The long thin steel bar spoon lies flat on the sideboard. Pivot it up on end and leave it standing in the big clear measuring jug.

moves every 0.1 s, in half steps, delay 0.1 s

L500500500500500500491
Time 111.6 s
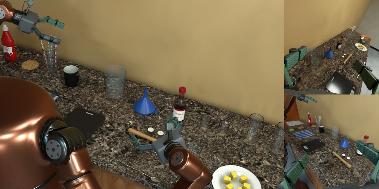C537 R520718488467529590586469541138e496765394 L422692608592538505505500400138e307734593

L507506488
L516516470501500502483
L532532444499500503500
L546544421499502506487
L554554405499502506500
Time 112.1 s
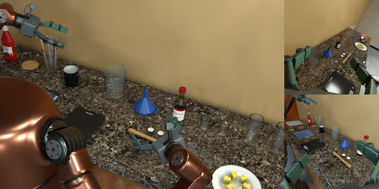C537 R520718488467529590586469541138e496765394 L426697601592540505505500400117e308735594

L560558399500504507485
L559560398500504507500
L560560399500506507486e554514512
L560560399499506506500
L561562401499506506485
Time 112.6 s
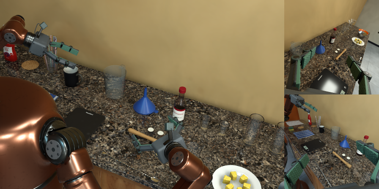C537 R520718489467529590586469541138e496765394 L440710579590544503503501400093e317738596

L561564401500508507500
L561564401500508507485
L561566401500510507500
L561566404500510507486
L562568405500512507500
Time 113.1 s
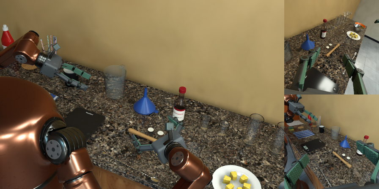C537 R520718489467529590586469541138e496765394 L454724557587549498497501400071e335741597

L561568408500514507486
L561572408500516507500
L562574410500518507486
L563578414500520507500
L563580419500522507486
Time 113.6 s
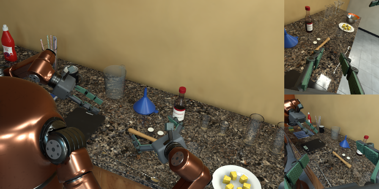C537 R520718488467529590586469541138e496765394 L468740537584553488485500401048e353748593

L563584422500524507500
L562588424501528509485
L562594431503530508500
L561598440502534506500
L556598450502534506500
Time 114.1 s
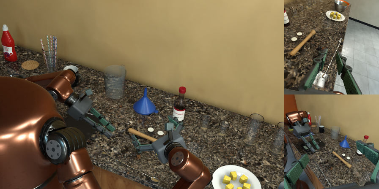C537 R520718488467529590586469541138e496765394 L482760521576559472465500406029e366755586

L549594462501534504500
L537576475502528503500
L524554486501522502500
L514528496
L506512498500506500500
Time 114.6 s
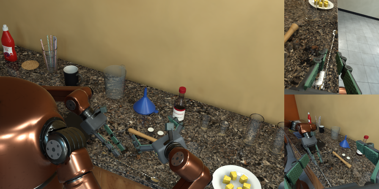C537 R520718488467529590586469541138e496765394 L489776515567561458447500415029e371758583

hold
hold
L498500501
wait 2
L507510496500500500497
L518522490500500500493
L523536487
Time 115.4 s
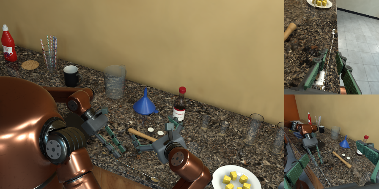C537 R520718488467529590586469541138e496765394 L490777515567561457446500416028e372759582

L521544488500500500493
L512544492
L507540496500500500497
L502528499
L499518498
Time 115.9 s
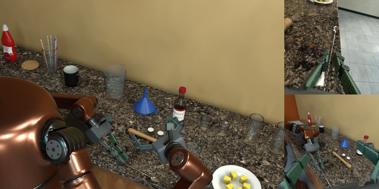C537 R520718488467529590586469541138e496765394 L494786513567561457446500416016e373762578

L500510500
hold
hold
hold
L500504500500500500492
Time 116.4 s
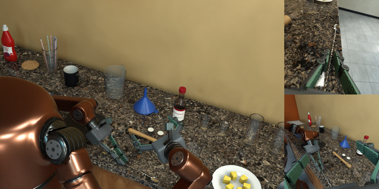C537 R520718488467529590586469541138e496765394 L494787513567561457446500416016e372763578

L500504500500500500492
L498504501500500500492
L498504501501500502490
hold
L498502501
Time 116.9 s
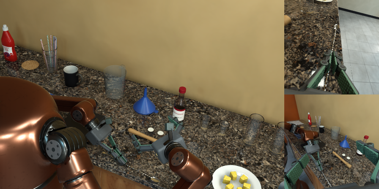C537 R520718488467528590586469541138e496765394 L494788513567561457446500416004e372763578

hold
hold
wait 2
L498490508502502499500
L496474519508504497500
L495446542518506490500
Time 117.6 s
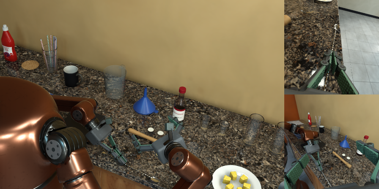C537 R520718488467528590586469541138e496765394 L494787513567561457446501416003e372762579

L494424562529510485500
L494410581537510483500
L495402593541510482500
L493402597545510484500
L493402601546508486500
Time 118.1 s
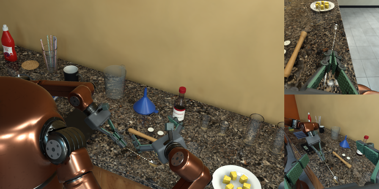C537 R520718488467528590586469541138e496765394 L493770529571563468442526423003e370746590

L490406600547506488500
L492408602547506490500
L489412602548506492500
L488414604547504495500
L484418602548504499500
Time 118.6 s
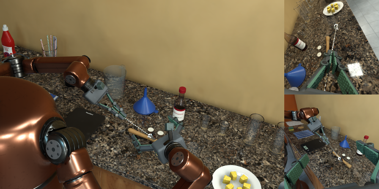C537 R520718488467528590586469541138e496765394 L491750551575565487441555441003e365725599

L484420602549502501500
L482424602548502504500
L480428600548502506500
L478432599546504510500
L475434599546504515500
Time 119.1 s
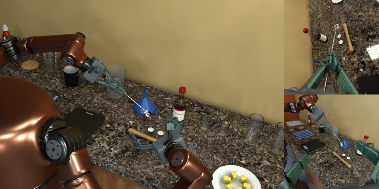C537 R520718488467528590586469541138e496765394 L487733573573567509439571466003e361705603

L472438598546502518500
L471440597546502518500
L469444598543502521500
L468448596543504524500
L467452594541504528500
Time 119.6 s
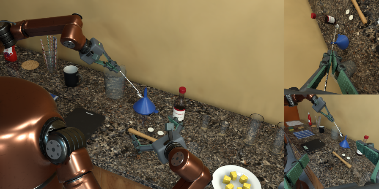C537 R520718488467528590586469541138e496765394 L481720595564570530428569492003e358689602

L463454592537504530500
L460458592534504533500
L459460590533504535500
L457464590530504538500
L455466588528504539500
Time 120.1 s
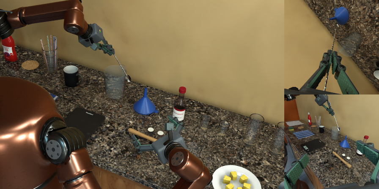C537 R520718489467529590586469541138e496765394 L473711615548573548414549512003e357677600

L457472580523504538500
L460478570518504534500
L470484552512502525500
L479490533510500518500
L490494517506500508500
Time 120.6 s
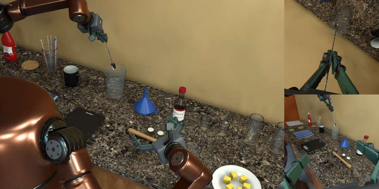C537 R520718489467529590586469541138e496765394 L464706630531576557405524520003e359671597

hold
hold
hold
hold
L499522498
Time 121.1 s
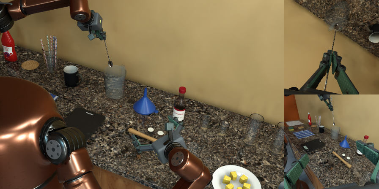C537 R520718489467529590586469541138e496765394 L464705632529576559404521520003e359670597

L499546496
L499584498
L501604497e497552517
L499620498e498562518
L499620498e497562517
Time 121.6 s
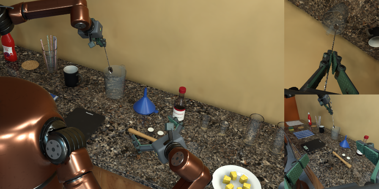C537 R520718488467529590586469541138e496765394 L464719631529576559404521520003e358678600

L499612498e497558514
L499598498
L499580498
L499564498
L499542498
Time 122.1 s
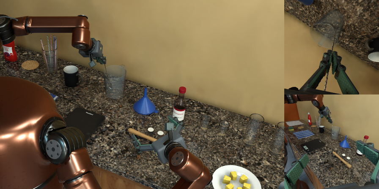C537 R520718489467529590586469541138e496765394 L464742631529576559404521520003e358689602

L499528498
L498512501
L498506501
hold
hold
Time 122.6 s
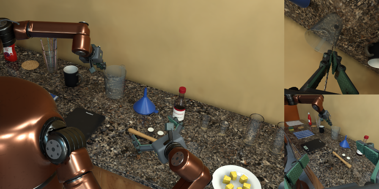C537 R520718488467529590586469541138e496765394 L464747631529576559404521520003e358691602

L500500500500500500519
hold
hold
hold
hold
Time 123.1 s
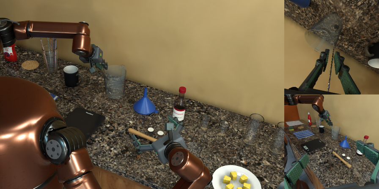C537 R520718489467529590586469541138e496765394 L464747631529576559404521520025e358691602

hold
L499498498500500500515
L494490492
L488478479500500500530
L478460460
L468446437500500500534
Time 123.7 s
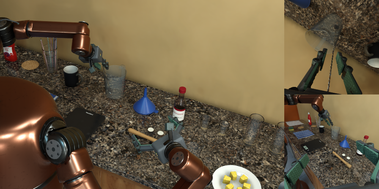C537 R520718489467529590586469541138e496765394 L463745629529576559404521520040e357689602

L462438422
L456438414500500500532
L455440412
L459446417499500503529
L467456433
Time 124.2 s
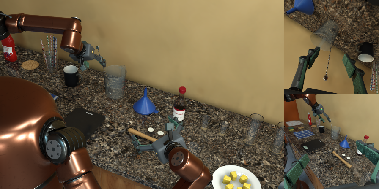C537 R520718488467528590586469541138e496765394 L454732612530575559405522520084e352679601

L479468454
L487484477
L494494492
hold
L499498498
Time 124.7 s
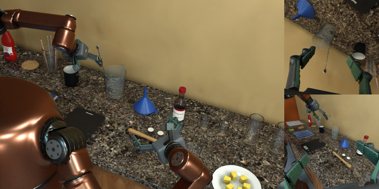C537 R520718489467529590586469541138e496765394 L450727604529576559404521520100e352676600

hold
hold
hold
hold
hold
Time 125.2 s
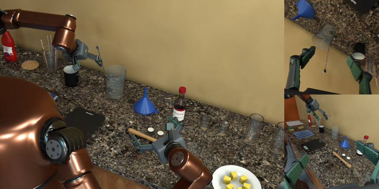C537 R520718489467529590586469541138e496765394 L450727604529576559404520520100e352676600

hold
hold
hold
hold
hold
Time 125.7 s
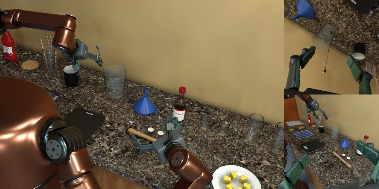C537 R520718488467529590586469541138e496765394 L451727604529576559404520520100e352676600

done
